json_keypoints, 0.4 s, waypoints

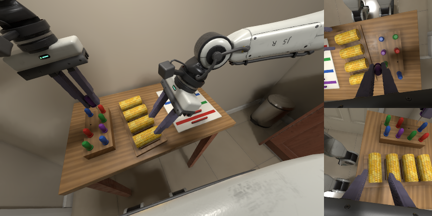R 359 -57 102, 3 49 -87, 99 7 8, 56. L 442 127 172, -3 -13 -99, -11 99 -13, 18. Base. Head -16 49. Camera 145 -21 422, 64 -18 -75, -27 -96 0
{"right": {"points": [355.1, -116.2, 206.3, 321.4, -59.8, 99.0, 397.0, -54.9, 104.7]}, "left": {"points": [445.5, 142.5, 290.9, 440.3, 145.5, 169.6, 444.4, 108.0, 174.4]}, "base": [0.0, 0.0, 0.000], "head": [-0.272, 0.848]}

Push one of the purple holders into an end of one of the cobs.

{"right": {"points": [351.8, -32.5, 221.1, 315.7, -35.5, 100.6, 389.8, -18.7, 101.9]}, "left": {"points": [445.5, 142.8, 290.9, 440.6, 144.2, 169.8, 444.3, 109.5, 174.3]}}
